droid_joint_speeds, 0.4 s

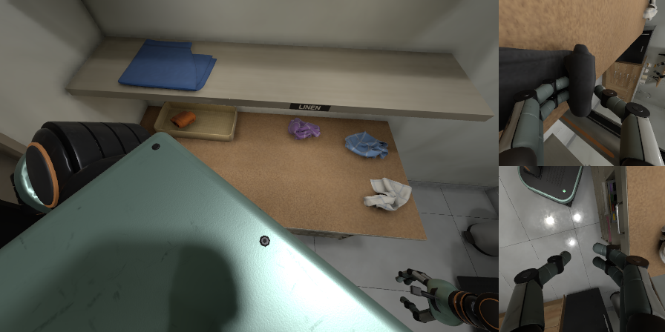R joints -18 45 121 47 -91 -3, 340 -342 988, 4 10 -99, 91 41 7, 32, tips 0 -25 145, 12 24 147, -12 24 146. L joints -43 45 76 123 -60 46, 165 366 850, 25 -75 -62, 20 -58 79, 36, tips 0 27 146, 12 -26 147, -12 -26 147. Torso joints 891. Base. Head 40 62. Camera 100 42 1633, 36 30 -88, 64 -77 0

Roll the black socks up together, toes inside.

[0.00, 0.00, 0.00, 0.00, 0.00, 0.00, 0.74, 0.000, 0.000, 0.000, 0.000, 0.000, 0.000, 0.000, 0.000, 0.000, -0.17, 0.15, 0.20, 0.00, 0.24, 0.11, 0.72, 0.000, 0.000, 0.000, 0.000, 0.000, 0.000, 0.000, 0.000, 0.000, 0.000, 0.000, 0.000, 0.000, 0.00, 0.00]
